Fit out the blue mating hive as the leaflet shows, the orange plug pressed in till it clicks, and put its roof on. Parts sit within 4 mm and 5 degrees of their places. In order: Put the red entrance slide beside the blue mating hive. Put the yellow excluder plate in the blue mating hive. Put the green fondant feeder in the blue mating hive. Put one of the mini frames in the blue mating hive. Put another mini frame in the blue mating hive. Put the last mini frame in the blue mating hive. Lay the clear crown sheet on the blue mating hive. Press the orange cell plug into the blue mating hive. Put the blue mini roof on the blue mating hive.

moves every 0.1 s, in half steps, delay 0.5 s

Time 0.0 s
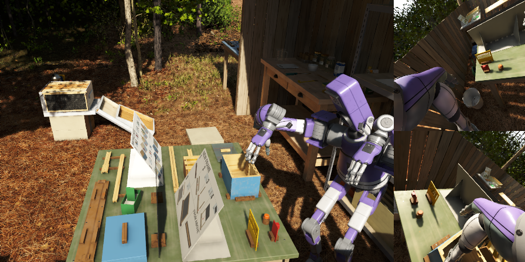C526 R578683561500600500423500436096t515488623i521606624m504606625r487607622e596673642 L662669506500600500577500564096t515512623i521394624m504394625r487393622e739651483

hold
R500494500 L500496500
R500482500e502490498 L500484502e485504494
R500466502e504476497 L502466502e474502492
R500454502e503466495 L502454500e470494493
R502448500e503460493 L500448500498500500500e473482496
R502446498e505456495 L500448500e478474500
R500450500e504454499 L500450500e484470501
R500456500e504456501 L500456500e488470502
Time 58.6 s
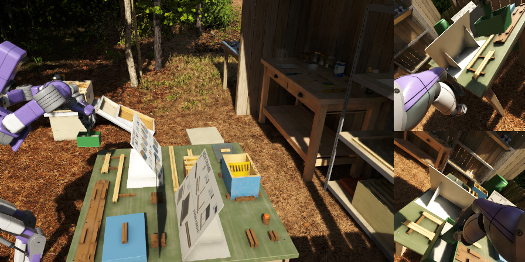C526 R359671622500600500600500506001t515538624i524554625m506554625r490543556e353606549 L335699692500600500406500533020t515470625i523435625m506436625r490460566e239657706

B505502504
B513507511
B522512520
B532517529
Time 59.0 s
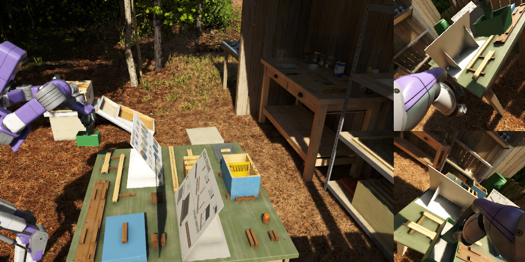C526 R359671622500600500600500505001t515538624i524554625m506554625r490543556e353606549 L335699692500600500406500533020t515470625i523435625m506436625r490460566e239657706

B540522536
B547527542
B553530548
B558533553
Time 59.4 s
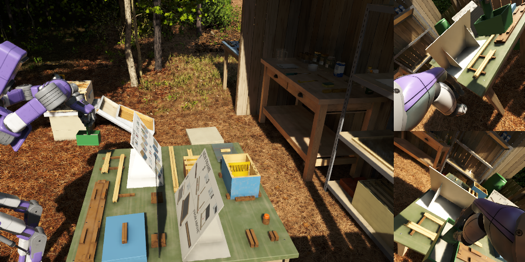C526 R359671626500600501600500507001t515538624i524554625m506554625r490543556e356606557 L334698696500600501405500531020t515470625i523435625m506436625r490460566e238657710

B560534555
B561535556
B561535556
B560535555
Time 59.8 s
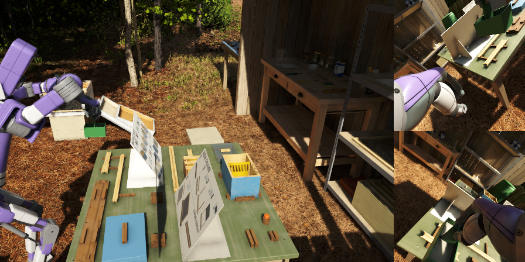C526 R360671657500600500598500518001t515538624i524554625m506554625r490543556e365606590 L328699724500600501402500521020t515470625i523435625m506436625r490460566e230657729

B556532551
B550528545
B545525541
B537521534
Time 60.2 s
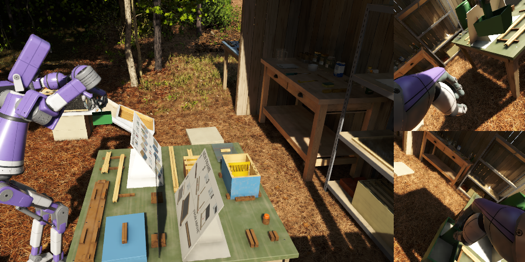C526 R356671702500600500594500533001t515538624i524554625m506554625r490543556e372606637 L314699762500600500400500505020t515470625i523435625m506436625r490460566e216657752

B527515525
B519510517
B509505508
B506503497
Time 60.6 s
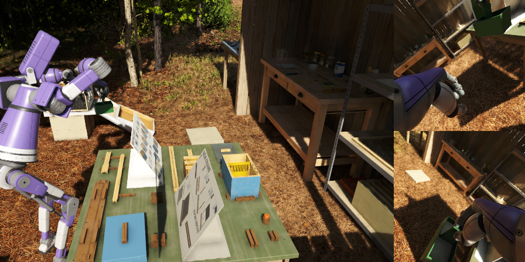C526 R346671741500600500589500546001t515538624i524554625m506554625r490543556e371606677 L296699795500600500400500491020t515470625i523435625m506436625r490460566e201657770

B513505485
R500498500 B525509472
B538514459
B548517449
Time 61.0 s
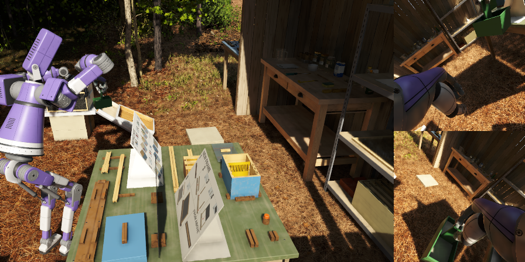C526 R339671759500600500585500552001t515538624i524554625m506554625r490543556e369606693 L285699810500600500401500484020t515470625i523435625m506436625r490460566e194657776

B557520440
B561521435
B564522431
B565522430
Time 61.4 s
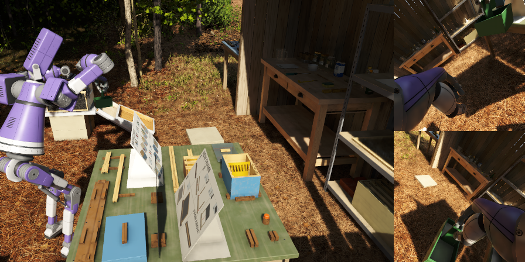C526 R344671761500600501588500547001t515538624i524554625m506554625r490543556e371606694 L293698814500600501401500489020t515470625i523435625m506436625r490460566e202657790

B563521432
B559520435
B552518443
B543516452
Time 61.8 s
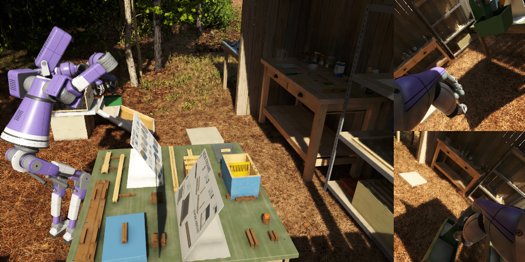C526 R361671770500600500595500531001t515538624i524554625m506554625r490543556e376606699 L320699831500600500400500507020t515470625i523435625m506436625r490460566e228657824

B533513463
B523509474
B512504488
B507501492
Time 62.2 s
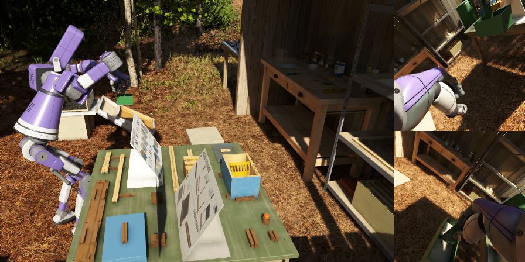C526 R381672776500600500599500513001t515538624i524554625m506554625r490543556e382606703 L353699844500600500403500526020t515470625i523435625m506436625r490460566e259657853

B513501485
B526503470
B540504457
B551505445
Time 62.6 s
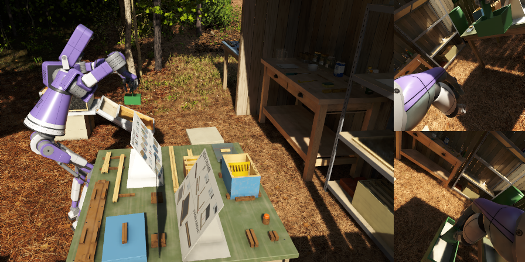C526 R392672777499600500600501503001t515538624i524554625m506554625r490543556e385606704 L370699847500600500406500535020t515470625i523435625m506436625r490460566e275657863

B560505435
B564505430
B569505425
B567505427
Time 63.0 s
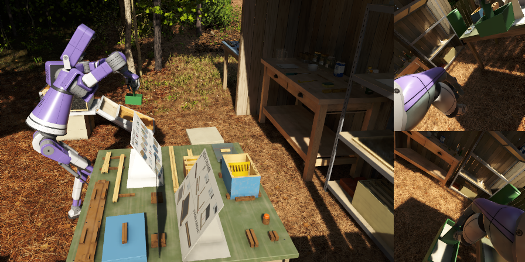C526 R398671774500600501600500497001t515538624i524554625m506554625r490543556e388606702 L380698846501600501408500540020t515470625i523435625m506436625r490460566e290657869

B565504429
B560504434
B554504440
B546504449
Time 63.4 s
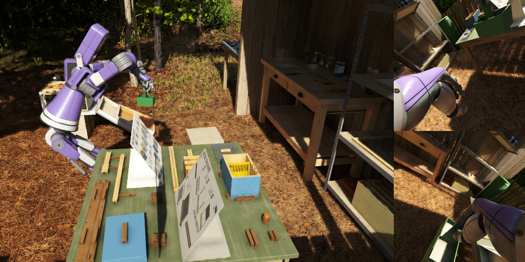C526 R422671767500600501598500478001t515538624i524554625m506554625r490543556e399606698 L418699841500600500418500557020t515470625i523435625m506436625r490460566e336657881

B534503462
B521502477
B510501489
B505500498
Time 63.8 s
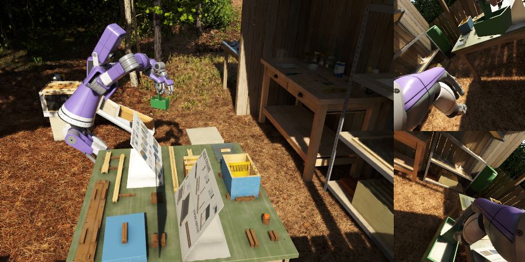C526 R445671755500600501591500460001t515538624i524554625m506554625r490543556e408606692 L456699828500600500431500572020t515470625i523435625m506436625r490460566e382657883

B509500501
B518500500
B527500500
B534500500
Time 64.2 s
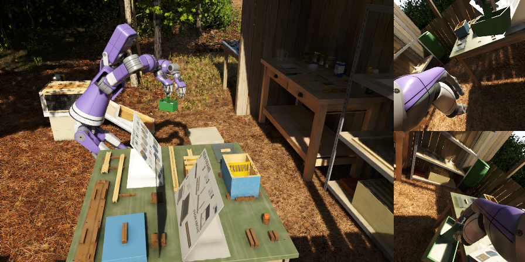C526 R456672747500600501587501451001t515538624i524554625m506554625r490543556e412606688 L474699819500600500438500578020t515470625i523435625m506436625r490460566e400657882

B541500500
B548500500
B554500500
B558500500
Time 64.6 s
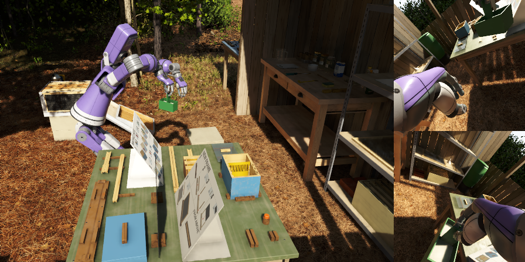C526 R460671747500600500587500451001t515538624i524554625m506554625r490543556e418606689 L477699819501600500438500578020t515470625i523435625m506436625r490460566e406657882

B563500500
B568500500
B570500500
B573500500
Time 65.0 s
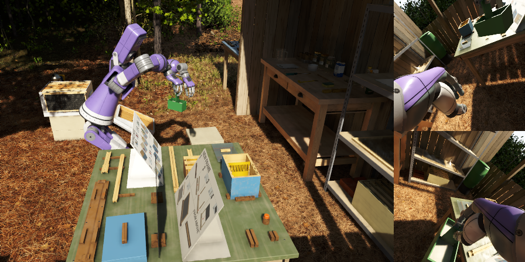C526 R477671750500600500587500451001t515538624i524554625m506554625r490543556e437606692 L495698821501600500438500578020t515470625i523435625m506436625r490460566e425657885

B576500500
B576500500
B575500500
B576500501
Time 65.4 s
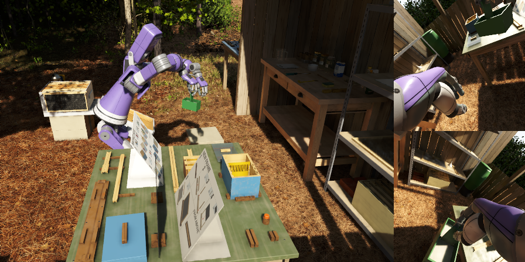C526 R504671753500600500587500451001t515538624i524554625m506554625r490543556e464606695 L521699825500600500438500578020t515470625i523435625m506436625r490460566e452657888

B572500501
B570500500
B567500500
B564500500
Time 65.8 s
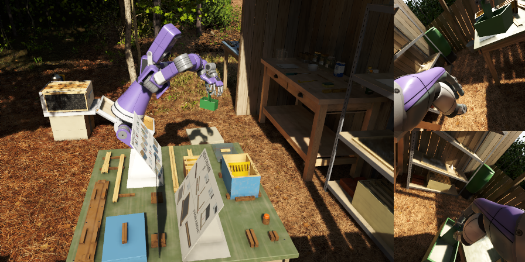C526 R535671757500600500587500451001t515538624i524554625m506554625r490543556e495606699 L552699829500600500438500578020t515470625i523435625m506436625r490460566e483657892

B558500500
B553500500
B547500500
B541500500
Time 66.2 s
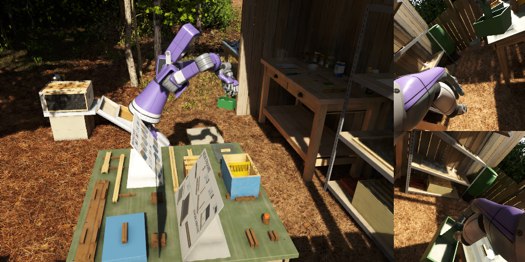C526 R564671761500600500587500451001t515538624i524554625m506554625r490543556e524606703 L582699833500600500438500578020t515470625i523435625m506436625r490460566e512657896

B534500500
B526500500
B519500500
B510500500
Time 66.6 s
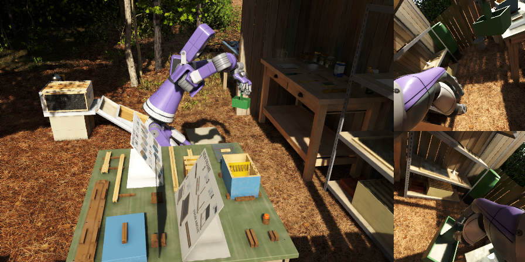C526 R588671764500600500587500451001t515538624i524554625m506554625r490543556e547606706 L606699836500600500438500578020t515470625i523435625m506436625r490460566e534657899

B504501500
B503502497
B506503492
B510504487
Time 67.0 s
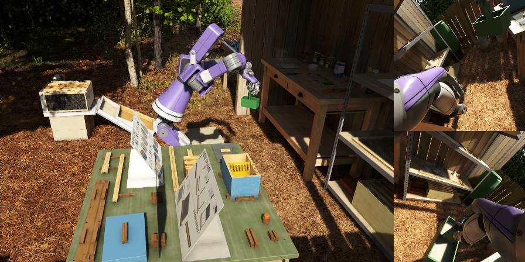C526 R601671766500600500587500451001t515538624i524554625m506554625r490543556e558606707 L619699837500600500438500578020t515470625i523435625m506436625r490460566e546657900

B514506482
B518509477
Rt501518493i497491497 B523511472
B526512468
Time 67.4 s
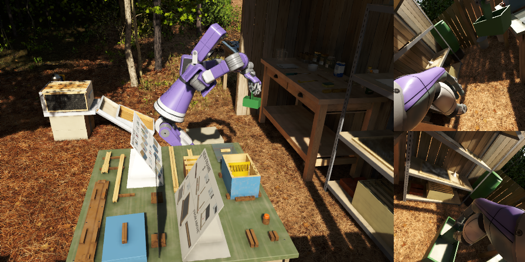C526 R603671766500600500587500450001t515538624i524554625m506554625r490543556e559606707 L620699837500600500438500579020t515470625i523435625m506436625r490460566e549657901

B529513464
B532514459
B536516454
B540517450
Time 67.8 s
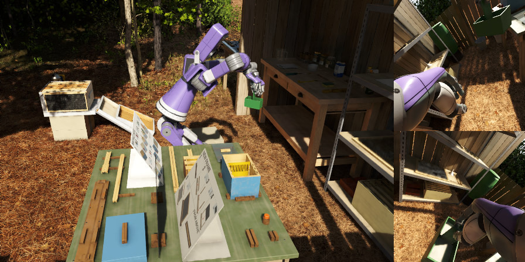C526 R607671763500600501584500446001t515538624i524554625m506554625r490543556e560606707 L629699833500600500443500582020t515470625i523435625m506436625r490460566e562657901

B543518447
B545519443
B549521438
B551522435
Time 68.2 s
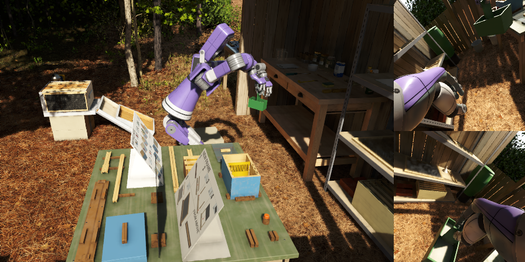C526 R615671756500600501578500437001t515538624i523554625m506554625r490543556e562606706 L644699824500600500452500588020t515470625i523435625m506436625r490460566e586657898

B555523431
B558524428
B561525424
B561525424
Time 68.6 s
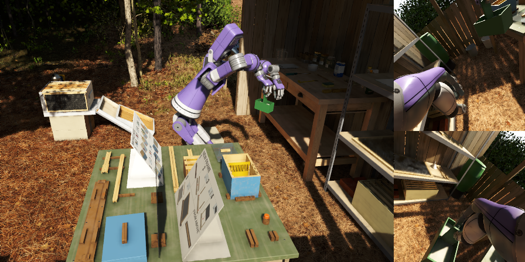C526 R625671746500600501567500425001t515538624i523554625m506554625r490543556e565606704 L664699808500600500466500594020t515470625i523435625m506436625r490460566e620657890

B563526420
B565526418
B568527415
B570528413
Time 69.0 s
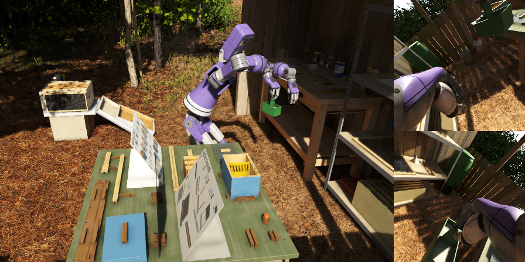C526 R635671730500600500550500414001t515538624i523554625m506554625r490543556e568606701 L686699783500600500486500599020t515470625i523435625m506436625r490460566e660657872

B571528412
B573529410
B572529411
B574529407
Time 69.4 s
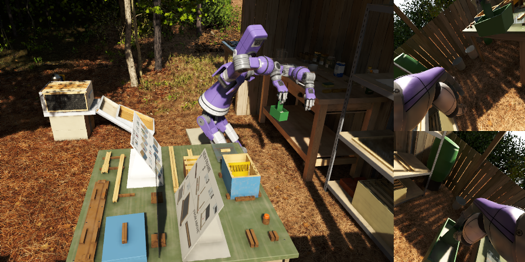C526 R641671711501600500529500404001t515538624i523554625m506554625r490543556e570606697 L703699751500600500509500600020t515470625i523435625m506436625r490460566e699657842

B572528409
B573529409
B574529408
B574529408
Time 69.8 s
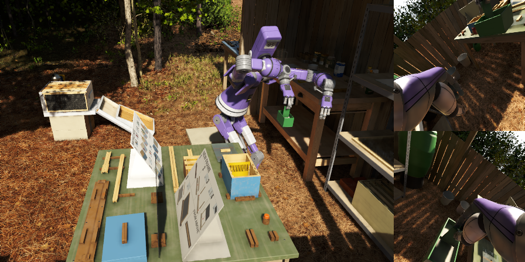C526 R644671688501600500504500400001t515538624i523554625m506554625r490543556e572606693 L715699711500600500534500594020t515470625i523435625m506436625r490460566e733657800

R500498498500500502500 B573529409
B573529410
B571528412
B569528413
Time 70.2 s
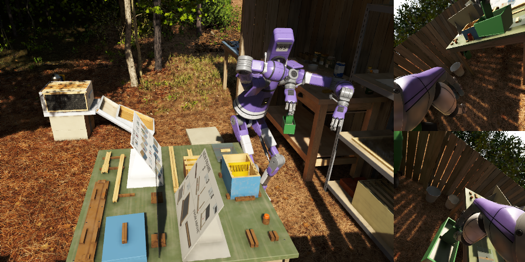C526 R641671664501600500478500402001t515538624i523554625m506554625r490543556e572606688 L714699668500600500557500582020t515470625i523435625m506436625r490460566e756657749

B569528413
B568527415
B567527417
B565526419
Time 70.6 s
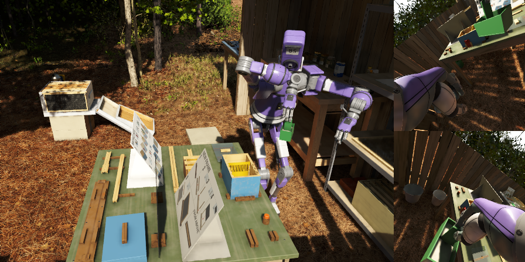C526 R631671641500600500454500411001t515538624i523554626m506554625r490543556e571606682 L703699626500600500577500564020t515470625i523435625m506436625r490460566e764657694

B562525422
B560525424
R498498502 B559524426
B556523430
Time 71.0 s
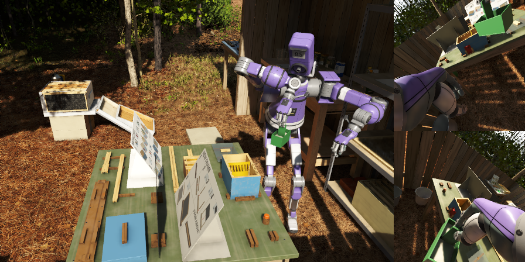C526 R617671624500600500433500426001t515538624i523554625m506554625r490543556e569606678 L683699591500600500590500544020t515470625i523435625m506436625r490460566e759657643

B552522435
B548521439
B546520442
B543519446
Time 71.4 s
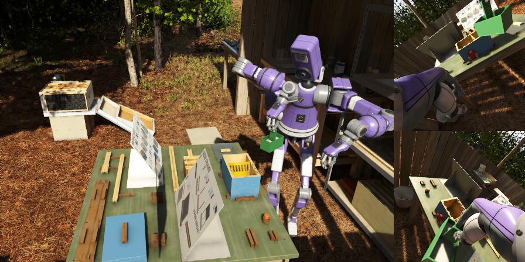C526 R601671612500600500418500442001t515538624i523554625m506554625r490543556e566606675 L658699565500600500597500523020t515470625i523435625m506436625r490460566e744657599

B540517450
B536516454
B532514459
B530514462
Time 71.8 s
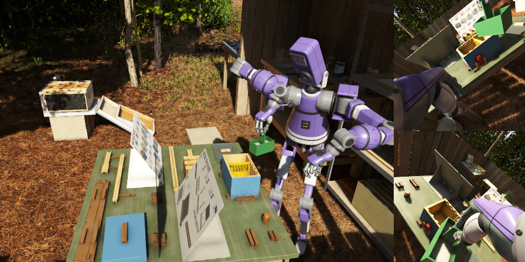C526 R585671604500600500409500458001t514538624i523554625m506554625r490543556e563606673 L633699547500600500600500504020t515470625i523435625m506436625r490460566e725657566

Rt500518493m500492496 B526512466
B522511471
B518508477
B515507482
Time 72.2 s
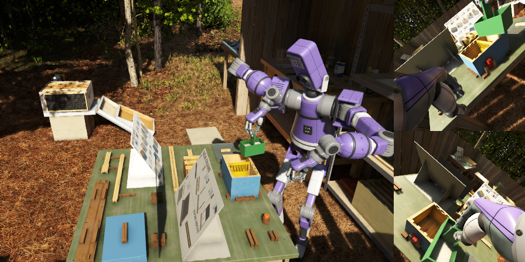C526 R573672600500600500404500471001t514538624i523554626m506554625r490543556e561606671 L612699537500600500600500490020t515470625i523435625m506436625r490460566e707657544

B511505486
B506503491
B503501496
hold
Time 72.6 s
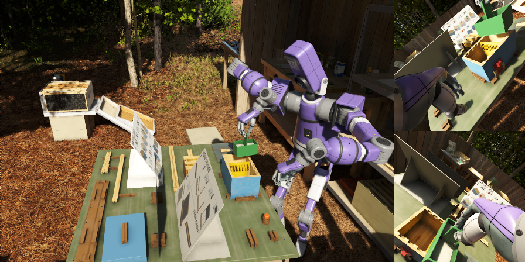C526 R565672598500600500402500481001t514538624i523554625m507554625r490543556e560606671 L598699532500600500598500481020t515470625i523435625m506436625r490460566e694657531

hold
hold
R489508510499506496500 L486500478500506500500t500502500i500499500m500498501
R479518522498510490500 L471500458500510500500t500507500i500494500m500493501
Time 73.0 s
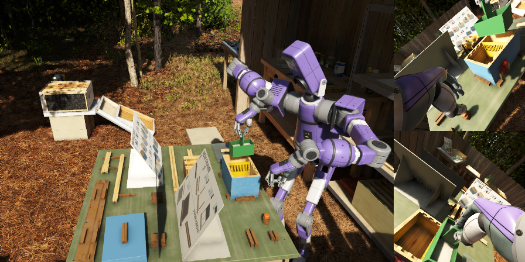C526 R561672598500600500401500484001t514538624i523554625m507554625r490543556e559606671 L592699531500600500597500477020t515470625i523435625m506436625r490460566e689657528

R476526526498512488500 L466500457500510500500
R477528522498510490500 L474500468500508500500m500496500
R486526514499506494500 L487500480
R495518507 L497500492500502500500
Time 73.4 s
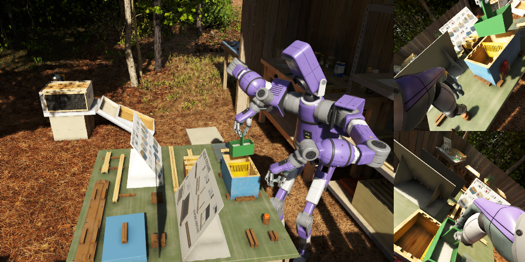C526 R561671598500600500401500484001t514538624i523554625m507554625r490543556e559607671 L592699531500600500597500477020t515470625i523435625m506436625r490460566e688657528

R500510502t502518493i499492497
hold
R500498500
hold
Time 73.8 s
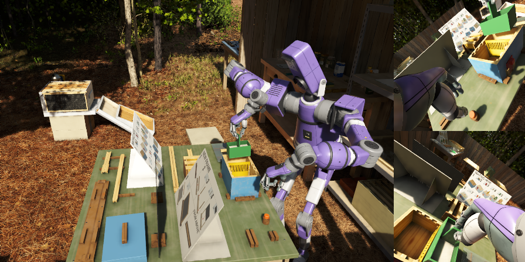C526 R557677603507600499401507492001t514538624i523554625m507554626r490543556e556611676 L586699523500600500596500471032t515477625i523430625m506429626r490460566e680658529

hold
R500502500504502497500
R502508500506502497500
R502516502506500497500
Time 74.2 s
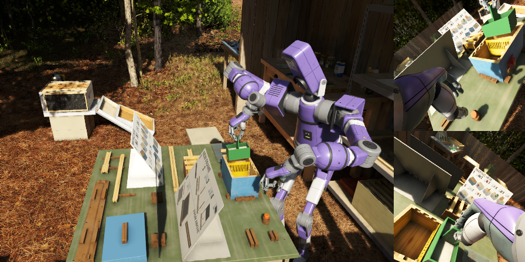C526 R557679603508600499401508492001t514538624i523554625m507554626r490543556e556612676 L586699523500600500595500470033t515477625i523430625m506430626r490460566e680658529

R500518502
R490512500
R484506499
R488508498
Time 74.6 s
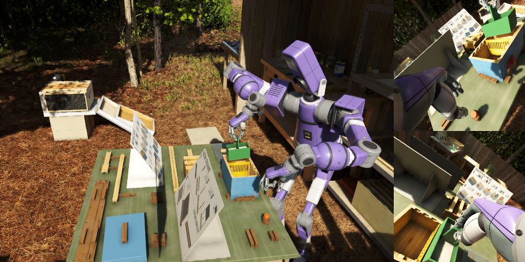C526 R557680603509600500401509493001t514538624i523554625m507554626r490543556e556612675 L586699523500600500595500470033t515477625i523430625m506430626r490460566e680658529

R498516500
R511518504499500506500
R516512510498500511500
R513504508499500508500
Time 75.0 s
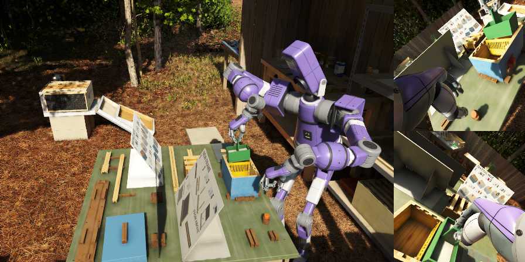C526 R556683603510600502401510493001t514538624i523554625m507554626r490543556e555613674 L586699523500600500595500470033t515477625i523430625m506430626r490460566e680658529

hold
hold
R500498500500500500500
hold
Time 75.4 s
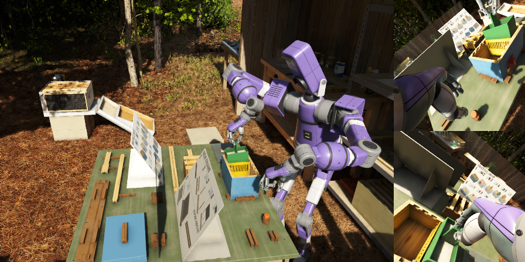C526 R556687604507600501401507493001t514538624i523553625m507554626r490543556e554614673 L586699523500600500595500470033t515477625i523430625m506430626r490460566e680658529

R506506501499500506500e497506492
R510516500498500511500t503518493
R511532502498500511500
R506544501497500509500e488528476
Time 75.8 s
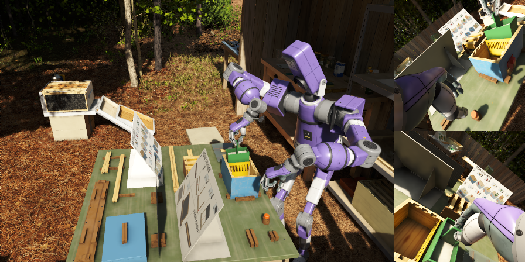C526 R557687605505600501400505493001t514538624i523554625m507554626r490543556e555613673 L586699523500600500595500470033t515477625i523430625m506430626r490460566e680658529

R504562501e480550475
R502572500e480554475
R502570500e482554479
R502558498e485554482
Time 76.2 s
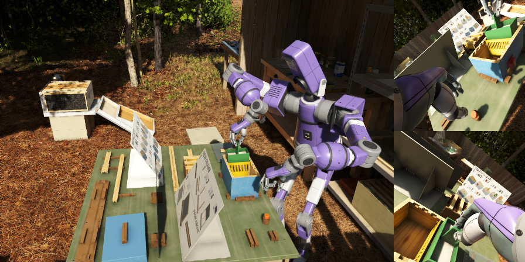C526 R558690605500600500400500493001t515538624i523554625m507554625r490543556e554615670 L586699523500600500595500470033t515477625i523430625m506430626r490460566e680658529

R500542500e490540489
R500530500e495522493
R500518500
R500512500
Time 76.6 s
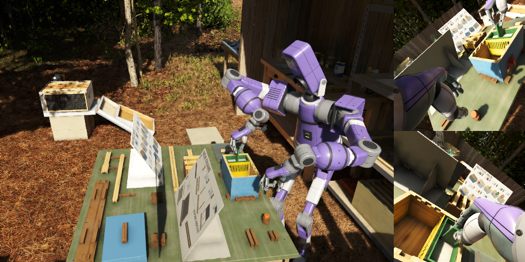C526 R558703605497600500400497493001t515538624i523554625m507554625r490543556e550625665 L586699523500600500595500470033t515477625i523430625m506430626r490460566e680658529

R500506500 L500498500
hold
hold
Rt502514495i499494498m499493497
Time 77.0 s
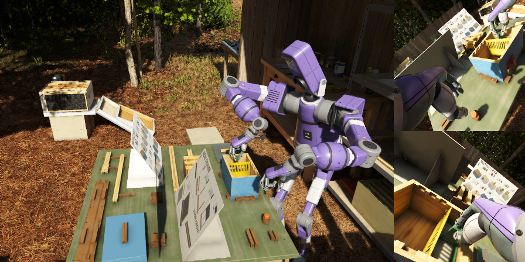C526 R558712605497600499400497493001t515538624i523554625m507554625r490543556e548631663 L586699523500600500595500470033t515477625i523430625m506430626r490460566e680658529

Rt501505498i500498499m500498499
Rt500499500i500501500m500501500
Rt500499500i500501500m500501500
Rt500498500i499502500m500502500
Rt500498500i500502500m500502500
Rt500495500i500507500m500507500r500499502
Rt500493500i500509500m500509500r500499505
Rr500499505
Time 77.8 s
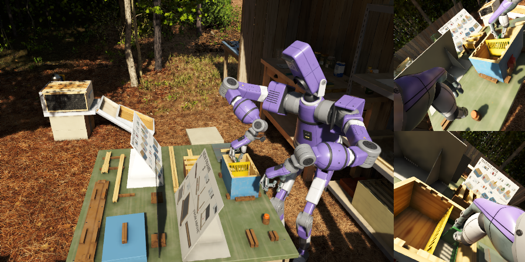C526 R558713605497600499400497493005t515536624i524555626m507556626r490543556e548631663 L586699523500600500595500470033t515477625i523430625m506430626r490460566e680658529

Ri500504500r500499506
R498490500500498500500t500498501i500502500r500499505
R494458501500494502500t500496501i500504500m500504500r500499504
R487438504500488502500
R471450509500476502500
